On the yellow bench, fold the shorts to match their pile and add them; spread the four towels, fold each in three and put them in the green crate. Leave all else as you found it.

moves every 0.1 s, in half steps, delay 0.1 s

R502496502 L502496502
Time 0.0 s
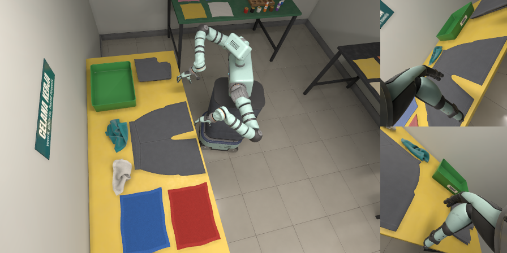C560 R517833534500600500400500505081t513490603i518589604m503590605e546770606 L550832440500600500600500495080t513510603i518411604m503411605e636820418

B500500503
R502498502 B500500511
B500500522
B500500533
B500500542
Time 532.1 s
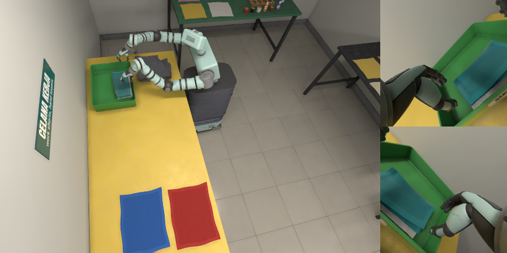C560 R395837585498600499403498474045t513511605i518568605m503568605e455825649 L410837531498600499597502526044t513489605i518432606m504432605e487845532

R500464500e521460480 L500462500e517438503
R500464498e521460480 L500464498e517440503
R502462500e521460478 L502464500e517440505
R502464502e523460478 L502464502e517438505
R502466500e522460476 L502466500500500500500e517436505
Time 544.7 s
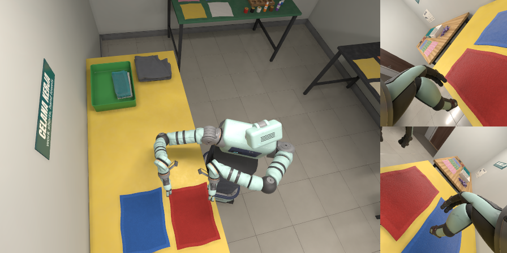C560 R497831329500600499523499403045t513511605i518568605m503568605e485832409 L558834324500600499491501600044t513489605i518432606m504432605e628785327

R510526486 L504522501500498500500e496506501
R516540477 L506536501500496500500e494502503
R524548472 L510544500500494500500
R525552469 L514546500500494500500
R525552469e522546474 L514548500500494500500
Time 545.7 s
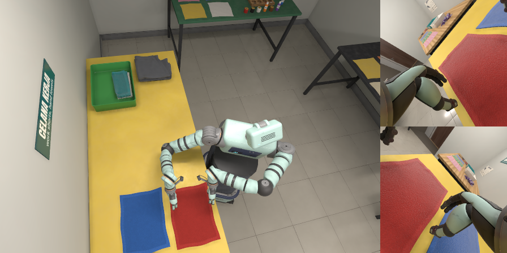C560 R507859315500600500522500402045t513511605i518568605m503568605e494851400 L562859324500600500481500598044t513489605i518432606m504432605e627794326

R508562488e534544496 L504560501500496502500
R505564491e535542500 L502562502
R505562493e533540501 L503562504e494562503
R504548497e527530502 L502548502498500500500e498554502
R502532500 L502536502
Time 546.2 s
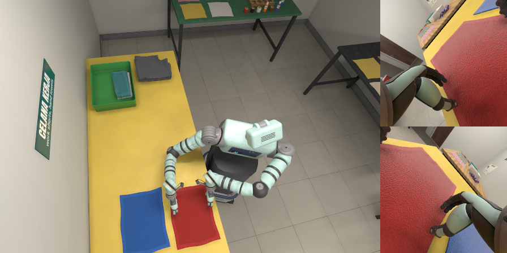C560 R508877312500600500522500403045t513511605i518568605m503568605e503862400 L563877324500600501478500598044t513489605i518432606m504432605e625807326

R502514500 L502516502
R502502502 L502502502
hold
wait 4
R502496500
hold
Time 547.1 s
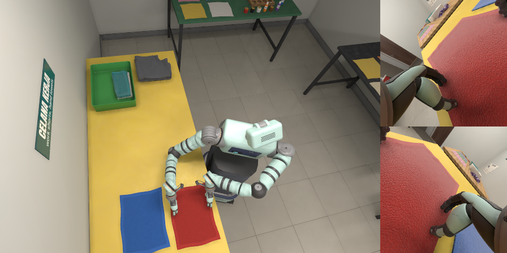C560 R508880311500600500522500403045t513511605i518568605m503568605e505865401 L563880323500600500478500598044t513489605i518432606m504432605e625812327

hold
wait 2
R502498502 L502498502
R502500502 L502500502
hold
hold
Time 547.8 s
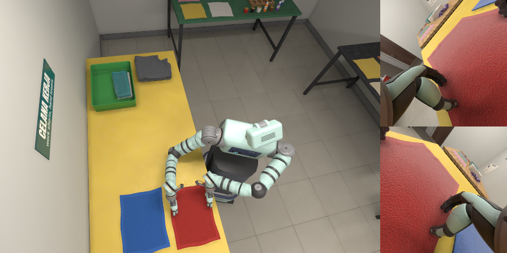C560 R508881311500600500522500402045t513511605i518568605m503568605e505865400 L563881323500600500478500598044t513489605i518432606m504432605e625812327

R502498502 L502500502
R502500502
Rt500501500m500499500
L502500502
R502500502i500499500 L502502502t499500500
Li500501500
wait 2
Rt501505500i500495500m500495500 Lt500495500i500505500m500505500
hold
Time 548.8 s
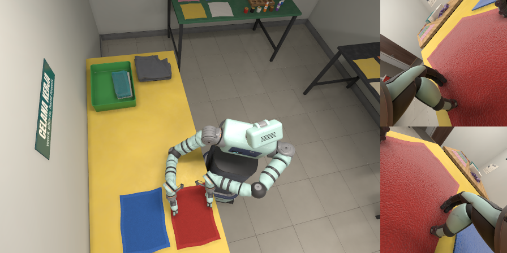C560 R509881311500600499522500403044t512511605i518568605m503568605e506865400 L563881323500600499478500598044t513489605i518432605m504432605e625812327

Ri500495500m500495500 Li500505500
Rt500505500i500495500m500495500 Lt500495500i500506500m500505500
Rt500505500i500495500m500495500 Li500506500
Ri500495500m500495500 Lt500496500i500506500m500504500
Rt500505500i500495500m500495500 Lt500495500i500506500m500504501
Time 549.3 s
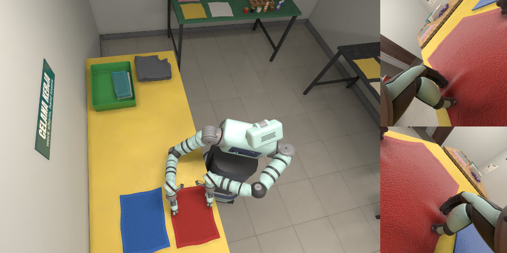C560 R509881311500600500522500403032t513516605i518561605m503561605e506865400 L563881323500600500478500598033t513484605i518439606m504439605e625812327

Rt500505500i500495500m500495500 Lt500495500i500506500m500504501
Rt500505500i500494500m500495500 Lt500495500i500506500m500505501
Rt500506500i500494500m500495500 Lt500495500i500507500m500505500
Rt500506500i500494500m500495500 Lt500494500i500507500m500506500
Rt500506500i500494500m500495500 Lt500494500i500507500m500506500
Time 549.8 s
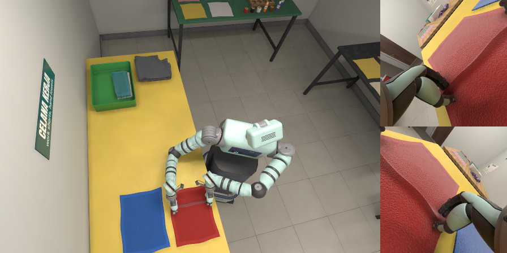C560 R509881311500600500522500403019t513521605i518553606m503554605e506865400 L563881323500600499478500598021t513479605i518447606m504445606e625812327

Rt500506500i500494500m500495500 Lt500494500i500508499m500505500
Rt500507499i500493499m500495500 Lt500494500i500508499m500505500
Rt500508499i500493499m500495500 Lt500493500i500507499m500505500
Rt500505499i500493499m500494500 Lt500492499i500507499m500505500
Rt500503499i500493499m500494500 Lt500496499i499507498m500506500
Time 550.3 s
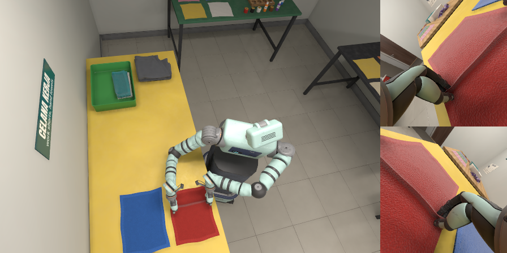C560 R509881311500600500522500402008t513526605i518547606m503548606e506865400 L563881323500600500478500598008t513475606i518455606m504453606e625812327

Ri500493498m500499499 Lm500506499
Rt502521493i499487495m500493496 Lm500507499
Rt504537483i497478488m501489493 Lt501484496i499507498m500504498
Rt507546471i496472482m501485491 Lt503468487i498517492m501508495
Lt506455475i496526484m501513491
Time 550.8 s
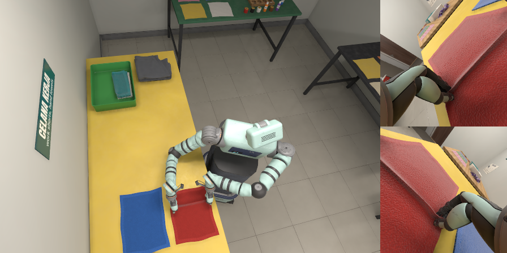C560 R509881311500600500522500403003t513527605i519542605m503543604e506865400 L563881323500600500478500598004t513475606i518458605m503458606e625812327

Lt507455471i496529481m501514491
Li496529481
Rt507544472
Ri496471481m500487493 Lm501514491
Lt507456471
Li495530480
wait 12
R500488498 L502488500
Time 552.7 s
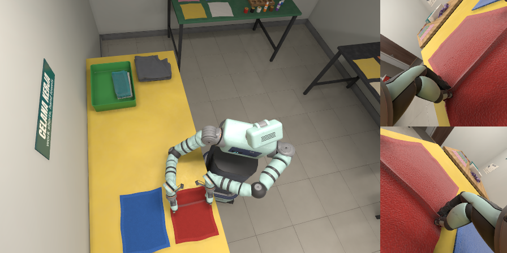C560 R509881311500600500522500402001t513528605i518542606m504542604e506865400 L563881323500600500478500598000t513470605i518458605m504458605e625812327

R501476496 L503474495
R502462488502502500500 L504462489m501515491
R505450481 L505452481500500500500
R508448474 L508450472
R509454468 L510454466
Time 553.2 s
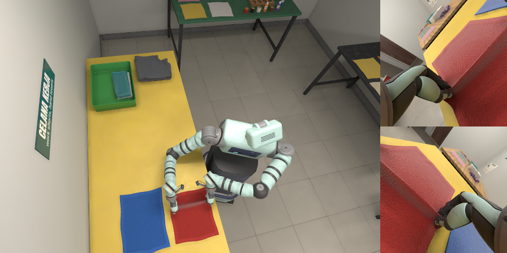C560 R509874308500600501521501402001t513528605i518542606m504542604e502861396 L563874321500600500478500598000t513470605i518458605m504458605e626807325

R510458462e500482449 L512460463
R511460460 L512462462
R511462460 L511462458
R509464460 L511464458
R511470458 L513470457
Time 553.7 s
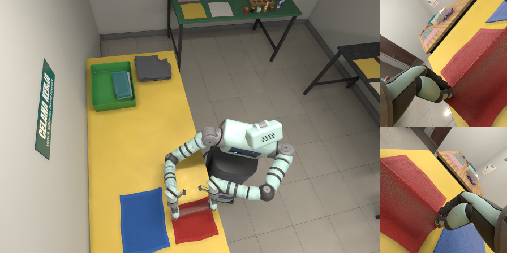C560 R511863297500600501521501402001t513528605i518542606m504542604e501854383 L565863310500600500478500598000t513470605i518459605m504459605e632801321

R512474453 L514476453
R514482449 L514484449
R514490449 L514490449
R514494449e530492450 L514494449
R514496449 L514498449
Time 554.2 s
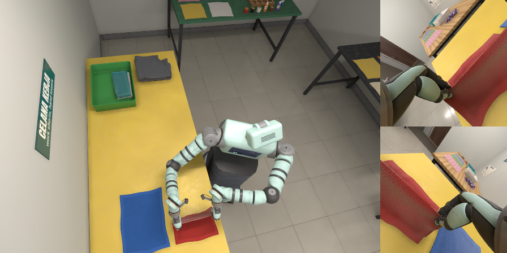C560 R514858284500600501521501402001t513528605i518542606m504542604e505848370 L568858296500600500478500598000t513470605i519459605m504459605e637801318

R514504451 L514506451
R512514453 L512516453
R511524458 L511524458
R510532464 L512532462
R509538468 L511538468
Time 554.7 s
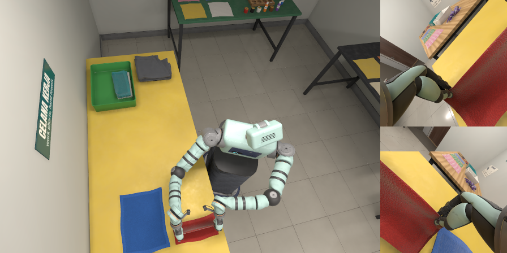C560 R517862270500600501522501402001t513528605i518542606m504542604e512846359 L572862282500600501478499598000t513470605i518459605m504460604e640806316

R508540472 L508542474
R507544479 L507546479
R508544485 L507546483
R507536491 L507538491
R503526495 L504526497
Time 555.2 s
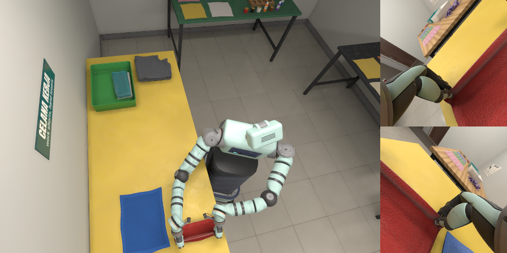C560 R519875262500600501521501402001t513528605i518542606m504542604e518847355 L573874274500600501478500598000t513470605i518459605m504460604e639815317

R502512500 L504512499
hold
L503500504t506455471
hold
hold
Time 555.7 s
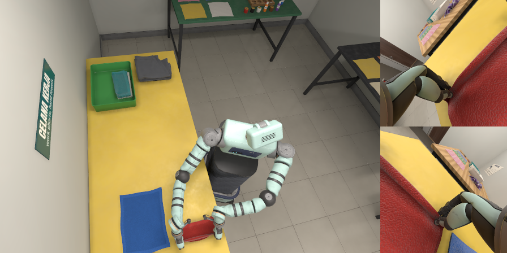C560 R519878261500600501521501402001t513528605i518542606m504542604e519848354 L574878273500600500478500598000t514470605i519458605m504460604e639818318

R502496500498500500500 L502496500
R504496497t504536481i497479488m500494496 L504496497t504464480i496522487m501507495
R505494495t501512495i499502498m499510500 L503496495t501489495i499498499m500490500
R505492493498498500500t500487500i500520500m499518501 L505496493t499514500i500479500m499477501
R507492491t500481500i499523500m499522502 L505496491t499521500i500476500m497476501
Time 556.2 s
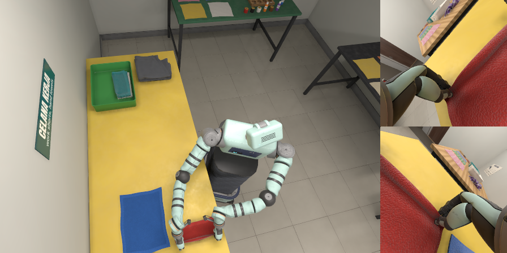C560 R520878260500600500522500402004t513530604i518546606m504547604e520848354 L574878272500600500478500598002t514469604i519455606m506454605e639818318

R507494491t500477500i499524499m499521501 L505494491t499524500i499475498m497480500
R507494493t500487499i500512499m500511500 L505494491t499514499i499488499m499491499
R505492493t500496500i500503500m500504500 L505494493t500505500i499497500m500497500
R505492491t500501500 L505494493t500499500
R505494491m500499500 L507494491
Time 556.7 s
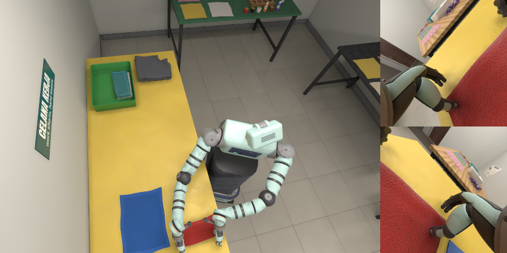C560 R520877257500600499522499403047t513510604i518569605m504568605e521846351 L574878269500600500478500598047t513491604i518431605m503432605e638818318

R505494493 L507494491i500501500
R505492493 L505494491
R505492491 L505494493
R505494491 L505494493
R505494493 L507494491
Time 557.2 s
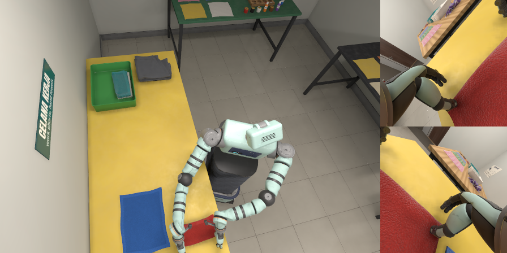C560 R521877253500600499522499403044t513511604i517568606m504568605e523843348 L575877266500600500478500598044t513489604i517432605m503432605e638818318

R505494493 L507494491
R505494495 L505494495
R504494497 L504494497
hold
hold
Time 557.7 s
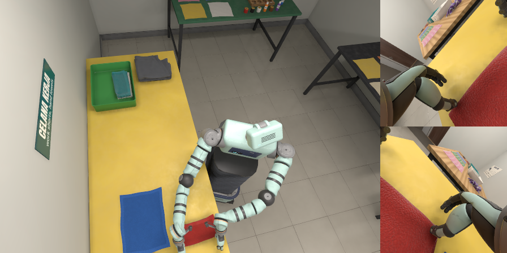C560 R521876251500600499522499403044t513511604i517568606m504568605e525840346 L576876263500600500478500598044t513489604i517432605m503432605e638818318

hold
hold
hold
R505496505
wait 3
R501480504 L505482503498500500500
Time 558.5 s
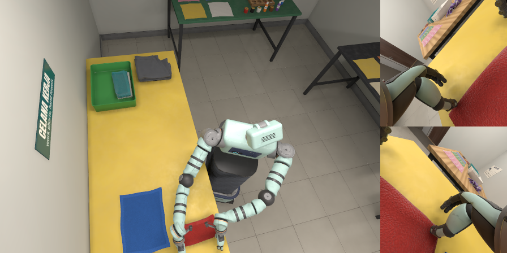C560 R522876252500600499522499403044t513511604i517568606m504568605e525841346 L576876263500600500478500598044t513489604i517432605m503432605e638818318

R501462508498500500500 L503464508496500499500
R501448520494500499500 L501450520492500499500
R495442533491502497500 L499442533490500500500
R492448546489502496500 L496448547488500498500
R490460561488500498500 L492462560487500496500
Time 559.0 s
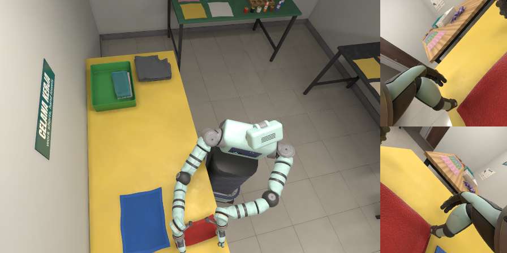C560 R521865256501600494521494403044t513511604i517568606m504568605e520843350 L575865268501600493478507597044t513489604i517432605m503432605e641812316

R489472567488498498500 L487472569487500496500
R487480569487498496500 L488480571487500496500
R488490571487500496500 L488490571487500496500e476484512
R488498571485500496500e483544570 L488500571487498496500e468486517
R488506571485500496500 L488506571487498496500
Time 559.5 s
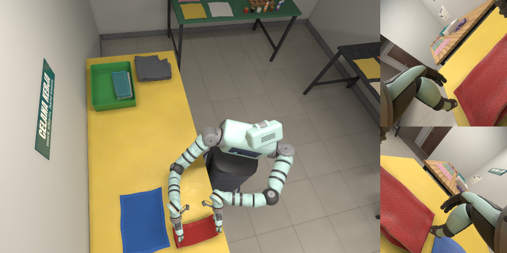C560 R517860274503598481521481404044t513511604i517568606m504568605e510853368 L571861286504598480479521596044t513489604i517432605m503432605e638806317

R487512567487500496500 L489512569487500496500
R491514554489500496500 L491514556489500498500
R494512537491500497500 L494510537492500499500
R497506519 L499504518
hold
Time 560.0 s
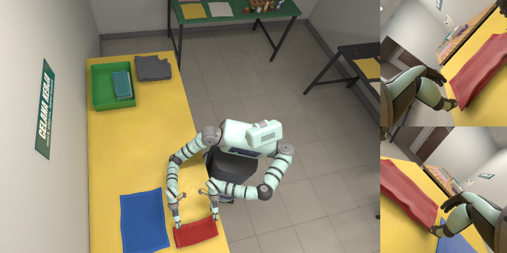C560 R514864288506595470520469407044t513511604i517568606m504568605e508863386 L568864300506595469479531593044t513489604i517432605m503432605e630805322

L504498501
hold
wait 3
R502496500
hold
hold
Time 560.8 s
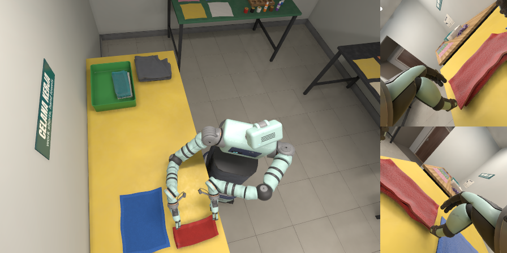C560 R513864288506595470521470407044t513511604i517568606m504568605e507863387 L568864300506595470479531593044t513489604i517432605m503432605e629805323

hold
Re487488504
Re457460519
Re440438526
Re439426524
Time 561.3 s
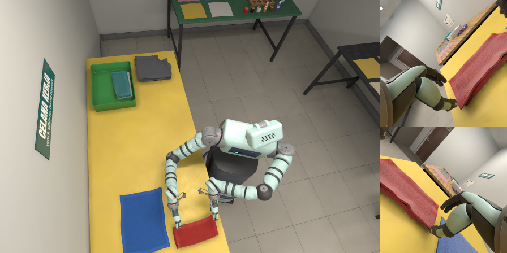C560 R513864288506595470521470407044t513511604i517568606m504568605e503859389 L568864300506595470479531593044t513489604i517432605m503432605e630805323

Re446420517
Re453418512
Re463416506
Re472422501
Re486452498
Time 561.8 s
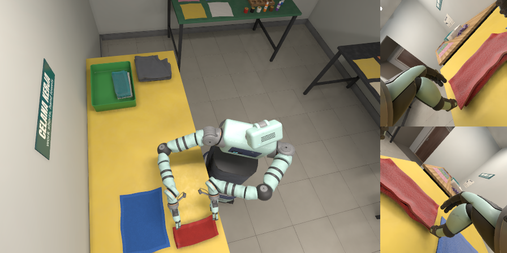C560 R513864288506595470520470407044t513511604i517568606m504568605e489837393 L568864300506595470479531593044t513489604i517432605m503432605e630805323

hold
hold
hold
R504502499t500504500i500496500m500496500 L498502500t500496500i500504500m500505500
R503508495498498500500t500505500i500495500m500495500 L494508499498500500500t500495500i500505500
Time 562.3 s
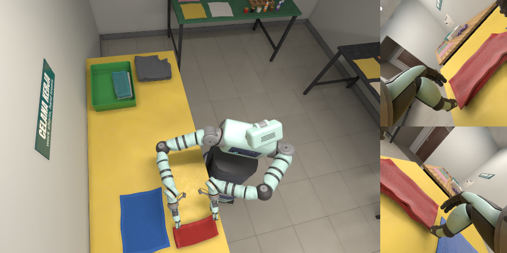C560 R513864288506595470521470407044t513511604i517568606m504568605e487830394 L568864300506595470479531593044t513489604i517432605m503432605e630805323

R503514491i500495500m500495500 L491514497498500498500i500505500m500505500
R504520489498500498500t500504500i500494500m500495500 L487518494498500498500t500496500i500505500m500505500
R504522487496500499500t500504500m500496500 L487522494496500501500t500496500i500504500e488540510
R504524489496500499500 L489522496496500501500t500499500i500501500m500501500e493550509
R505524493t500504500i500496499 L493524497t501489498i500508499m500504499
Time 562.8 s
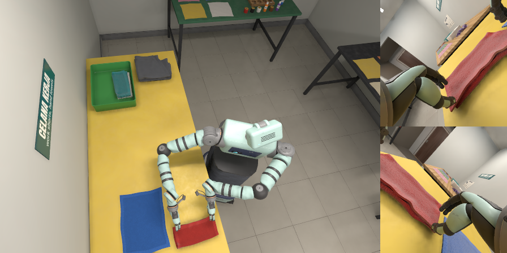C560 R514870285508594468521467408030t513517604i517560606m504560605e488835392 L564870298507594468479533592030t513483605i517440605m503440605e626811325

R503524495498500500500t501516496i500489497m500495498 L498524498498500500500t500499500i500501500m500501500
R504526497498500500500t500502500i500498500m500499500 L502526500t500492499i500506499m500504499e497534509
R504526499t499497501i500504501 L502526500498502500500t499503501i500497500m500499500e503542506
R502520500t499493502m500502501 L504520499e503532504
R502512502 L504512501
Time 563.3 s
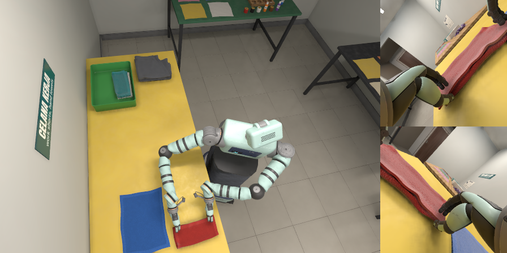C560 R514878283508594467521466408023t513522604i517557605m504558605e491840391 L563878297508594467480534592022t513478604i517443605m503442605e626821327

R502504502 L502504502
Rt500499500
hold
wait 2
L504498501
R502498502
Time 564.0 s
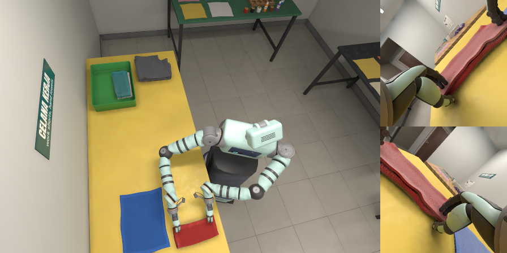C560 R514880283508594467521466408027t513520605i517559606m504559605e491842391 L563880297508594466480535592027t513480605i517441605m503441605e626823327

hold
L502498502
hold
R502498502
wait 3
R504498499t500505500i500494500m500495500 L504498499t500494500i500504500m500505500
R504498497 L504498497
R503498495t500505500i500494500 L503498495t500494500i500504500
